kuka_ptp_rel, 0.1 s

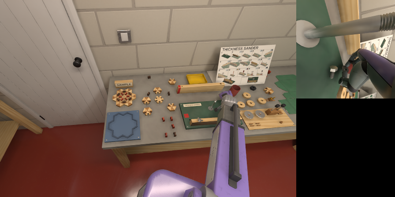R joints 9 74 110 -9 -21 -44, 764 -144 32, 30 -58 -76, 89 46 0, 0, tips 18 32 104, 18 63 105, 7 32 73, -8 28 67, -17 31 58. Torso joints 699. Base. Camera 27 196 831, 57 20 -80, 33 -94 0

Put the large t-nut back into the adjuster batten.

PTP_REL {A1 0.05, A2 0.08, A3 -0.4, A4 0.14, A5 -0.07, A6 -0.17}
SET_ring({ring_x 0.1, ring_y 0.0, ring_z -1.2})
